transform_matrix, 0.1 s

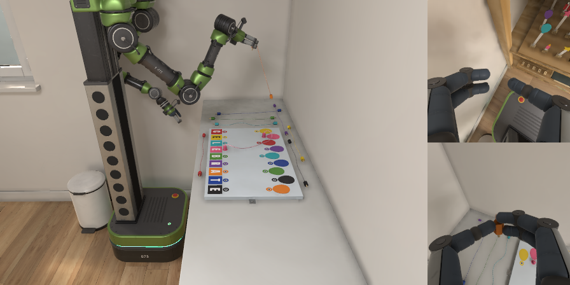R 651 53 1281, 80 32 -50, 43 -89 12, 5, tips 0 -13 128, 12 5 131, -12 12 131. L 214 254 783, 46 43 -78, 40 -88 -25, 25, tips 0 22 129, 12 -20 130, -12 -21 130. Base. Camera 498 -1528 1629, -4 87 -50, 100 3 -3
right matrix: 0.411 0.435 0.801 0.651 0.316 -0.892 0.322 0.053 0.855 0.121 -0.504 1.281; gripper: 0.005; thumb: 0.000 -0.013 0.128; index: 0.012 0.005 0.131; middle: -0.012 0.012 0.131
left matrix: 0.794 0.403 0.455 0.214 0.204 -0.882 0.426 0.254 0.573 -0.245 -0.782 0.783; gripper: 0.025; thumb: 0.000 0.022 0.129; index: 0.012 -0.020 0.130; middle: -0.012 -0.021 0.130
base: 0.000 0.000 0.000

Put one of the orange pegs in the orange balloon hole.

right matrix: 0.313 0.419 0.852 0.637 0.305 -0.894 0.328 -0.021 0.900 0.157 -0.408 1.283; gripper: 0.000; thumb: 0.000 -0.011 0.127; index: 0.012 0.003 0.129; middle: -0.012 0.009 0.129
left matrix: 0.793 0.404 0.456 0.214 0.204 -0.882 0.426 0.254 0.574 -0.245 -0.782 0.783; thumb: 0.000 0.022 0.130
